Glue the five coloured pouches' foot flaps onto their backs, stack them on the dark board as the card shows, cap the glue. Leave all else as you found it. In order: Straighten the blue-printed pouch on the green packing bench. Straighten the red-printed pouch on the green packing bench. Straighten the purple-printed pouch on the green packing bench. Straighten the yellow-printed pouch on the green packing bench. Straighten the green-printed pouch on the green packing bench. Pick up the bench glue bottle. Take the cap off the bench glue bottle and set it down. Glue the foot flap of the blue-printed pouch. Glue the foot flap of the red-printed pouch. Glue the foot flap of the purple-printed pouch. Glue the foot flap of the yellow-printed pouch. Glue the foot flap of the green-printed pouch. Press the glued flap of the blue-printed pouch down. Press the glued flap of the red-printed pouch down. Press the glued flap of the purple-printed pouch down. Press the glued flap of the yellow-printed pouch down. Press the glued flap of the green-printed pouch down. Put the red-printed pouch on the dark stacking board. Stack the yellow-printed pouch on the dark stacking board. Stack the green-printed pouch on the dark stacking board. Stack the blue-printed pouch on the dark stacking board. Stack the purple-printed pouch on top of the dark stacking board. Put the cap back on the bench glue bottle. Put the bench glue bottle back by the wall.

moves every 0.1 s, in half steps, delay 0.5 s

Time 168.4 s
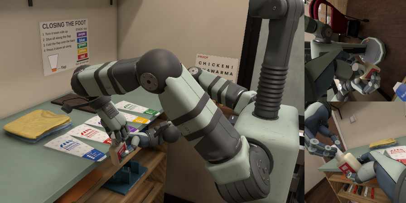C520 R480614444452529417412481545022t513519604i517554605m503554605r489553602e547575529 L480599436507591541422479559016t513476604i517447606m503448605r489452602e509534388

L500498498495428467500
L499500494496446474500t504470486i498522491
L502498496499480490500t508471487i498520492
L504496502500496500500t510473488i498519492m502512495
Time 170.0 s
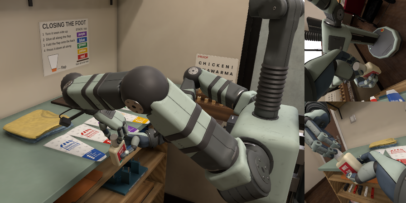C520 R480614444452530417412481544022t512520604i517555605m503554605r489554602e547574529 L480599437507591541403497523016t512476604i518447606m504450605r489455602e503540376

L502500498t511480493
L502500496
L502498496499476490500
L502498498497436472500
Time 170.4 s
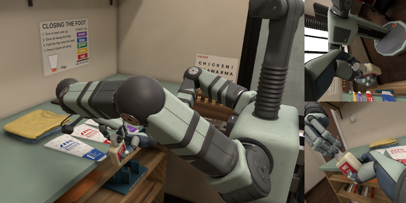C520 R480614444452530417412482544022t512520604i517555605m503555605r489554602e547574529 L480599436507591541400506505015t509476604i518448606m504449605r489455602e502543370

L500498496494410459500
L500498496492400455500
L502498498495420463500t509480493i498517494m500503498
L504498498498460482500t505480494m500502499
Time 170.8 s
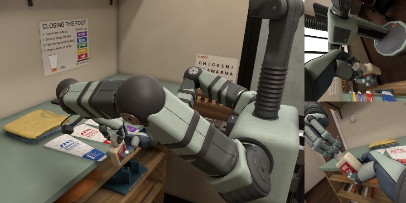C520 R480614444452530417412482544022t512520604i517555605m503555605r489554602e547574529 L480600436507591541400505505015t510476604i519447606m504450605r489455602e502543370

Rt503530489 L502498500
Lt502481493
hold
Lt501490497i499510497m500501499
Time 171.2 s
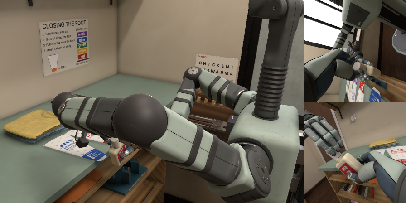C520 R480614444452530417412481544022t511520604i517554605m503555605r489555602e547574529 L479600436507591541418528450015t515476604i519446606m504452605r489455602e503548355

Lt501500500i500501500m500501500
Lt501501500i500499500m500499500r500499500
hold
Rt505530489r500494498 Lt501500500i500499500m500499500r500498500
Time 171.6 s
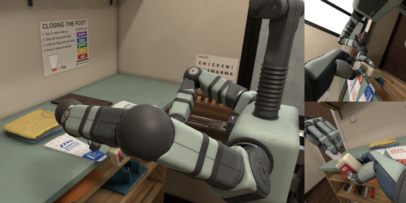C520 R480614444452530417412481544022t510519604i517554605m503555605r489555602e547575529 L480600436507591541431534436015t517476605i519446606m503452604r489455602e505549350

Lt500501500m500499500r500498500
Lt500505500i500496499m500494500r500494500
Lt498507500i499493499m500489500r500493499
Lt497508500i499491499m500484500r500484500
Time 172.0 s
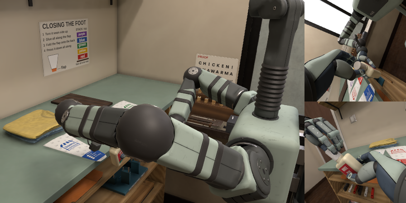C520 R480614444452530418412481544022t510519604i517554605m503555605r489555602e547575529 L480599436507591541431534436018t517478605i519444606m503451605r489454602e505549350

Lt497509500i499492500m501482499r501487500
Lt497505500m500491500r501490500
Li500498500m500498501r500493500
Lm500502501
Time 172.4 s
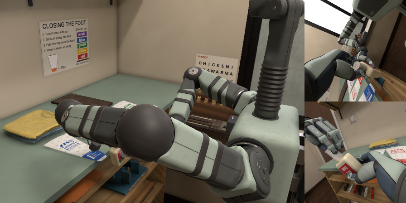C520 R480614444452530418412481544022t511519604i517554605m503554605r488554602e547575529 L479599436507591541431534436024t517480605i519441606m503447605r489450602e505549350

hold
Lm500501500
hold
hold
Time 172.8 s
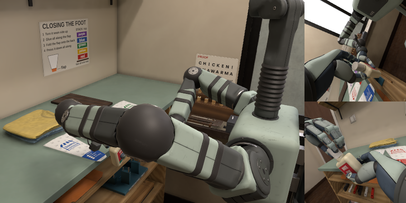C520 R480614444452530418412481544022t512519604i517554605m503554605r488554602e547575529 L480600436507591541431534436045t514489605i518432606m504430605r490436602e505549350

L506498501
L508498503t500498500i500502500m500502500r500502500
Lt500494500i500505500m500505500r500505500
Lt500491500i500508500m500509500r500509500
Lt500489500i500510500m500510500r500510500
Lt500489500i500511500m500511500r500511500
Lt500498499i500503499m500501499r500505500
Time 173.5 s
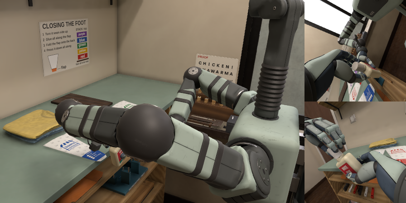C520 R480614444452530417412481544022t512519604i517554605m503554605r488554602e547575529 L480599436507591541431534436045t513489605i518432606m503432605r489432602e505549350

Lt500491497i500506498m500504498r500505500
Lt501483494i499510497m500505498r500504500
Lt502481494i499511497
Lt502487496i499509498
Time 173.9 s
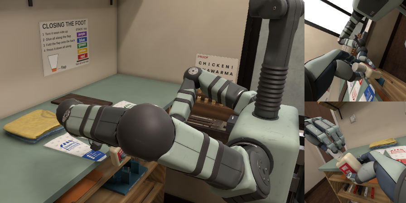C520 R480614444452530417412481544022t512519604i517554605m503554605r488554602e547575529 L480599436507591541431534436028t513481605i518440606m504440606r489440602e505549350

hold
Lt502487496
hold
L502498500500492498500t502486496i500510497m500505498
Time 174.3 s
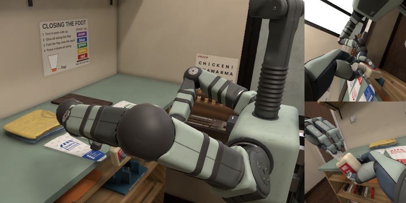C520 R480614444452529417412481544022t512519604i517554605m503554605r488554602e547575529 L480599436507591541431534436018t513475604i518445605m503445605r489448602e505549350

L502498500498458482500t502485495e513516463
L504496498495422465500t502484495i499511497m500507498r500501500
L504496498494404457500
L504496498494402455500t502482494i499512496
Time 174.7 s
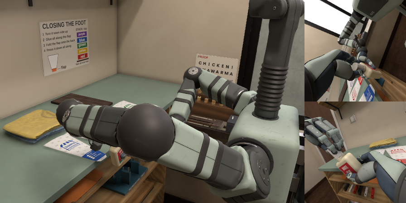C520 R480614444452530417412481544022t512519604i517554605m503554605r488554602e547575529 L480599436507591541431534436017t513475604i518445605m503445605r489450602e505549350

L502498502494402455500t502480493i500513496e531524453
L502498502492400455500m501507497e513530465
L500498500492402455500e497516490
L500498500492400455500m501508497e486486521
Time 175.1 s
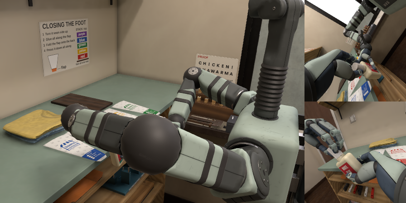C520 R480614444452529417412481544022t513519604i517554605m503554605r488554602e547575529 L480599436507591541458540419017t513475604i518445605m503445605r489450602e509551342

Rt501530489 L502498500492400457500e479456554
L502496502494408461500e479438574
L502496502496442476500
L502496500499478492500
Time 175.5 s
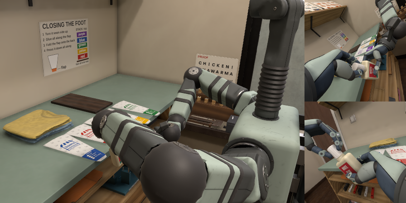C520 R480614444452530417412481544022t513519604i517554605m503554605r488553602e547575529 L481599436507591541537536414016t513474604i518446605m503445605r489451602e516556331

hold
hold
L502498500500500500500
hold
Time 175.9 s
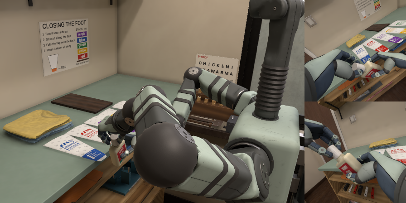C520 R480614444452530417412481544022t512519604i517554605m503554605r488553602e547575529 L480599436507591541592510462016t512474604i519446605m503445605r489451602e512549340

L502498502499480490500
L502498500496444474500
L504496502494418461500
L504496502494408459500e508438609
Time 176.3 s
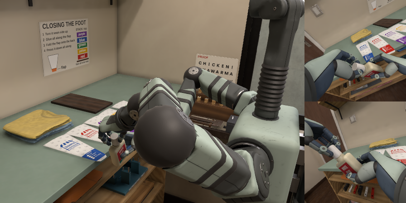C520 R480614444452530417412481544022t512519604i517554605m503554605r488553602e547575529 L480599436506591541595507471016t512474604i519446605m503445605r489451602e512546343

L502498500494406459500
L500500498494408459500e517462602
L502500498494408457500e531466601
L502498498494408459500t504480493m501509496e531474597
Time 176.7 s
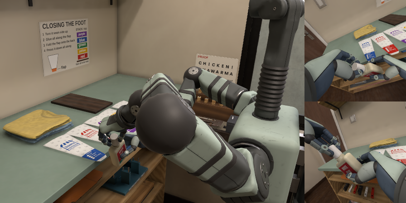C520 R480614444452530418412481544022t512519604i517554605m503554605r488553602e547575529 L480599436507591541599497489016t512474604i519446605m503445605r489451602e513540350

L502498498494408459500e523488597
L502500498494410459500e512500591
L502500498494408457500e504510587
L502500498494408457500e495520576
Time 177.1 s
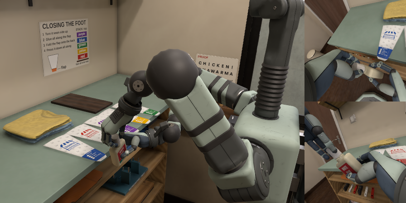C520 R480614444452530417412481544022t512519604i517554605m503554605r488554602e547575529 L480599436507591541577469555016t512474604i519446605m503445605r489451602e516529372

L504500498494410457500
L504500498496410457500e470532539
L502494496497430468500t500480493m500507497
L503486490497468484500
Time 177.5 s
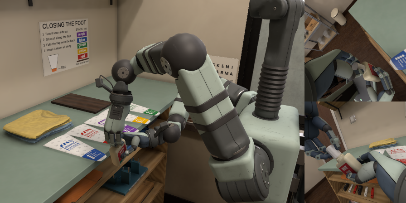C520 R480614444452530418412481544022t512519604i517554605m503554605r488554602e547575529 L480599436506591541513459590016t515475604i519446605m504446605r489451602e521526392

L503470484
L502452478
L500454478503522510500
L499474488506558527500
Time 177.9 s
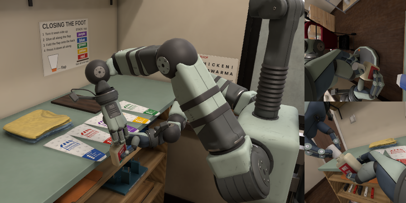C520 R480614444452529417412481544022t512519604i517554605m503554605r488554602e547575529 L480599436506591541440470574016t515475604i519446605m504447605r489451602e518531404

L502490496504584539500
L502496498506592543500
L502496496506594545500
L502494496506594545500
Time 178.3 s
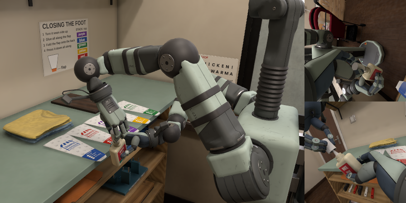C520 R480614444452529417412481544022t512519604i517554605m503554605r488554602e547575529 L479593433507591541428476565016t514475604i519446605m504446605r489451602e521530407

L502494496506592543500e528478418
L500496498506592543500e486496392
L498496496506594543500e460514374
L498494496506592543500e454532373
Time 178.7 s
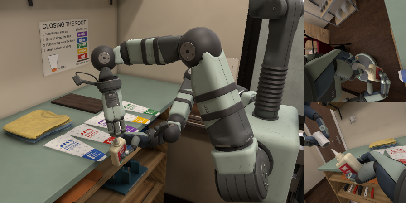C520 R480614444452529417412481544022t512519604i517554605m503554605r488554602e547575529 L479589432507591541480461590016t514475604i519446605m504446605r489451602e532523401

L500494496508592543500e455546375
L502496498508594543500e443570374
Rt503530489m500491496r501495498 L502496498506594543500e425600377
L500496496506592543500e422626388
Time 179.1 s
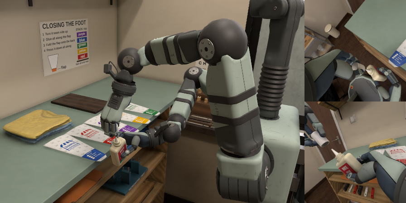C520 R480614444452529417412481544022t512519604i517554605m503554605r488554602e547575529 L479589431507591541554462575016t514475604i519446605m504446605r489451602e537518382

L498496496506592543500e435640404
L498496496506592543500t499481493m500508496
L500496496505570535500
L502496498504534518500
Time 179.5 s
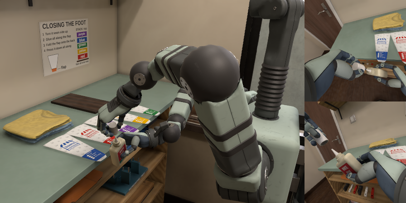C520 R480614444452529417412481544022t512519604i517554605m503554605r488554602e547575529 L479588431508591541597484516016t514475604i519446605m504446605r489451602e527528354

L504498502502510504500
hold
hold
hold
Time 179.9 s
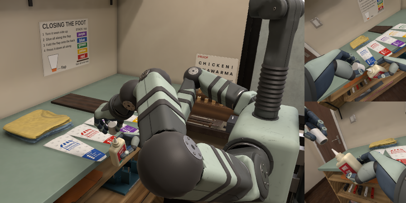C520 R480614444452530418412481544022t512519604i517554605m502554605r489553601e547575529 L479587430507591541585516450016t514475604i519446605m504446604r489451602e514555333

Rt502527491i500485495m501493497r501496499 L469518511490500501500t501483494i498511496m501508497e477488526
Rt501523494i500488496m501494498r501497499 L435534524480500504500t501486496i498510497
Rt501519495i500490497m501495498 L421544531476502504500t501488496i499509497m501506497
R502498504502500502500t501517496i500492497m500496498r500498499 L421542531476502504500t501489497i500507498m500506498
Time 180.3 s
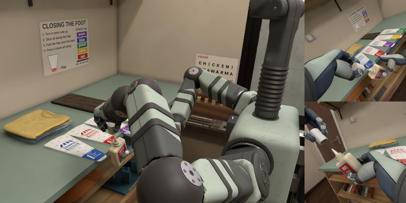C520 R480614444452529417412481544022t512519604i517554605m502554605r489553601e547575529 L479587430507591541575523438016t513475604i519446605m503446604r489451602e514560330

R505492513513498507500t501515497i500493498 L421542527477500506500t500489497m500505498
R506486525527494513500t501514497m500497499 L421540527477500506500t500490498m500504499
R507484531533494517500t501513497i500494498r500499500 L421540529477502506500i499506499
R505484533535494517500 L423542529477502506500t500491498
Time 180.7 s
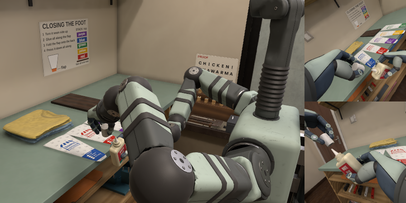C520 R480614444452530418412481544022t512519604i518554605m503554605r489554602e547575529 L472591432506594535574519436017t513475604i517446605m504446604r489451602e510557335

R505486533535494515500t501512498i500495499 L431552526479500506500t500490497i499505498
R505484531535494517500m500497499 L444564521484500504500e467522569
R505484531535494517500 L467578511490500503500e468538541
R505484531533494517500 L488584503t500491498
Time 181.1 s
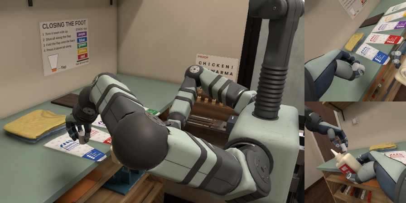C520 R480613447452535420413473540023t512518605i518554605m503554605r489554601e549572530 L454601438503598517573509433017t513476604i518446605m503446604r489451602e502551351

R505484529533494517500 L498560500i500505499m500504499
R505486529535494515500 L502530500t500493498i500504499m500503499
R505486531535494515500m500498499 L504510500t500498500i500501500m500501500
R505486531533494517500 Lt500501500i499500500m501500500
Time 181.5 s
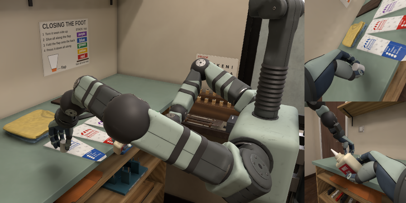C520 R481611454450549429416453527024t512518605i518554605m503554605r489555602e555566533 L438612443500600502572501431018t513476604i517446605m503446604r489451602e495552369

R505484529533494517500 Li500499500m500499500r500499500
R505486531535494517500 Li500499500m500499500r500498500
R505486529535494515500 Lt500501500i500499500m500498500
R503486528533494515500 Lt500503500i500497500m500497500r500496500
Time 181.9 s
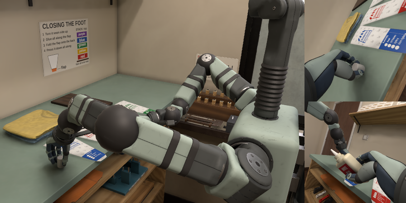C520 R481608461446559440422438509024t512518605i518554605m503554605r489554602e561561535 L436626444500600500572500431018t513476604i517446605m503446605r489451602e492558370

R505486529533494517500 Lt500507500i500493500m500493500r500492500
R505486529533494517500 Lt500508500i500491500m500491500r500490500
R505488531533494515500 Lr500491500
R505486529535494517500 Lr500492500
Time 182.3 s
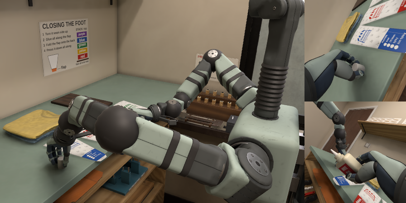C520 R482606468440565454431429489024t512518605i518554605m503555605r489554602e567557537 L436626444500600500572500431021t513478605i517444605m503445605r489450602e492558370

R505486529535494517500
R505488529533494517500
R505488529533494515500 Li501500500
R505488529533494515500
